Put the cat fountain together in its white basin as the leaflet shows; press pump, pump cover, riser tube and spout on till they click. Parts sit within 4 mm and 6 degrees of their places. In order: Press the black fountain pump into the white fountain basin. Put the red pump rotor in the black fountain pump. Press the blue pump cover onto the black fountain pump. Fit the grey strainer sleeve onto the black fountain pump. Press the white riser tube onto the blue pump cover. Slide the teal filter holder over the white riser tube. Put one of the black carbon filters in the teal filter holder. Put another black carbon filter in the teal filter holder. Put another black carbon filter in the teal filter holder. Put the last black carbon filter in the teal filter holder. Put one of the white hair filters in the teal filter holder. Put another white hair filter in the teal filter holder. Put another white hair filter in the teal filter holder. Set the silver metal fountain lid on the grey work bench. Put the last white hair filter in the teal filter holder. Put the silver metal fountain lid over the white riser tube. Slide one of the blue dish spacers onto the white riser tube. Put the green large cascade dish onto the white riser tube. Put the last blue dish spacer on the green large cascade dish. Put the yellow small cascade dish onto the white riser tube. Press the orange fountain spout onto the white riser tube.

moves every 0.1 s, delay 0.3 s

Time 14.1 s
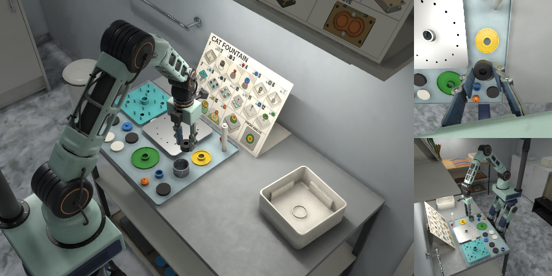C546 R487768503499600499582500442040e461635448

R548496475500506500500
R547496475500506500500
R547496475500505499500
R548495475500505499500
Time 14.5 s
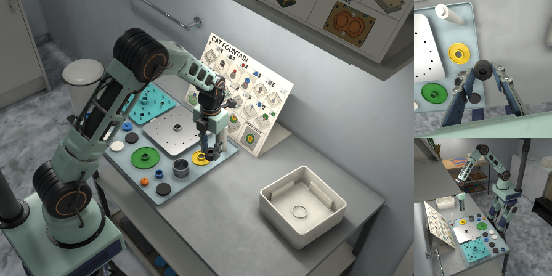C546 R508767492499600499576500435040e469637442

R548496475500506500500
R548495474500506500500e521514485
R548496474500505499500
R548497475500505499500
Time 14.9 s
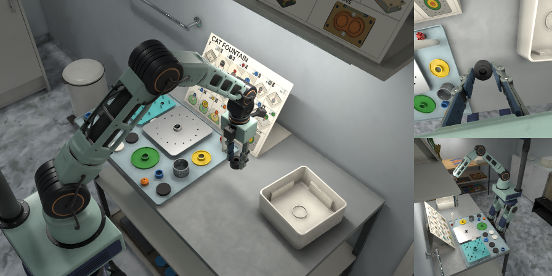C546 R529765481499600499571500429040e477641436

R547499476500505499500
R547504475500504499500
R546509475500504499500
R543519478500504499500
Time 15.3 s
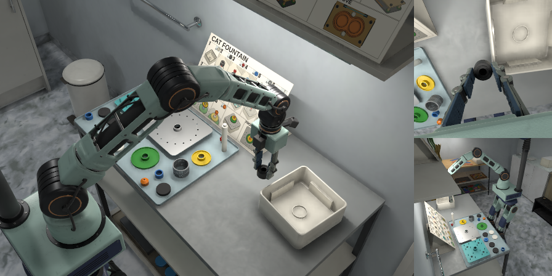C546 R550763469499600499565500424040e486649431

R538529480500504499500
R527536486500503499500
R516536492500502499500
R506529498
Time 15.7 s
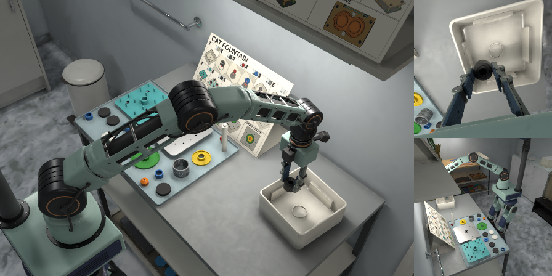C546 R569769459499600499560500420040e497666428

R502520500
R500510501
hold
hold
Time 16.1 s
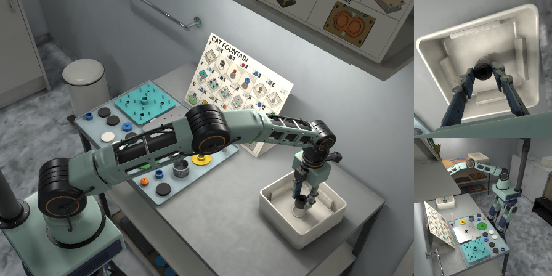C546 R575783456499600499558500418040e500677428

hold
R499499497
R498499495
R498499494
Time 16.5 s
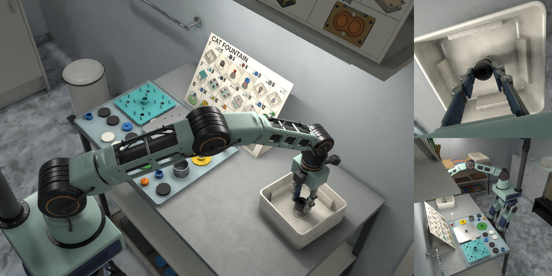C546 R575785456499600499558500419040e500677429

R499499496
R500499498500501500500
hold
hold
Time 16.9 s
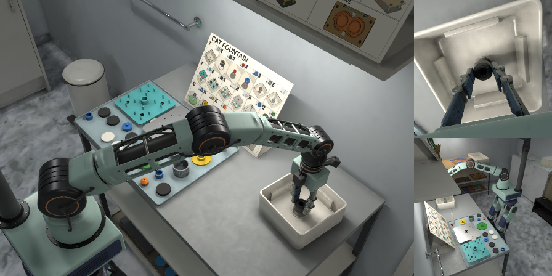C546 R574784454499600499558500419040e500675427

hold
R499501500
R499503500
R500504500
R500505500
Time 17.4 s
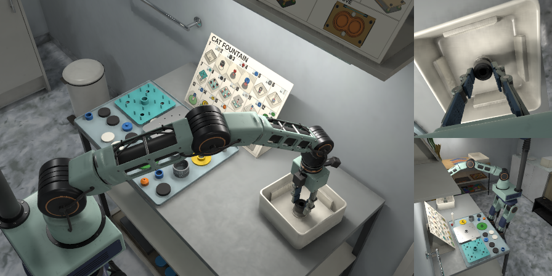C546 R574785454499600499557500418040e500675427

R500506500
R500506500501500499500
R500505500
R500505500
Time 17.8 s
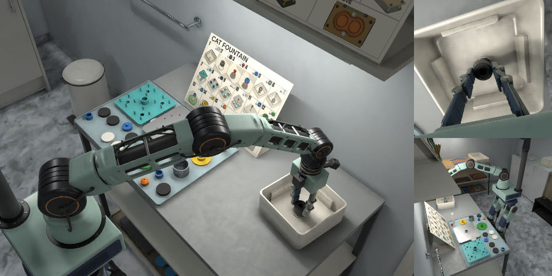C546 R574787454499600499557500418040e501676427

R500505500
R499505500
R498506499
R498508499
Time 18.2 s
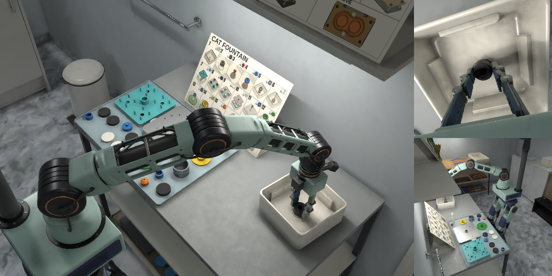C546 R574789454500600500557500418040e501677427

R498511499
R497513499
R496515499
R495517499
